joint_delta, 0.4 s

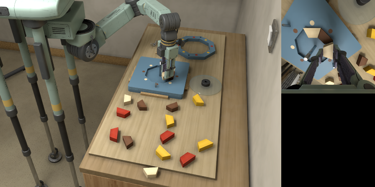R joints -58 103 71 121 69 99 -104, 609 -34 948, 0 0 -100, 61 -79 0, 29. Torso joints 613. Base. Camera 616 -1156 1771, -8 76 -65, 99 11 0

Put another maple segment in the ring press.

R497485521513521482499492 B500500500
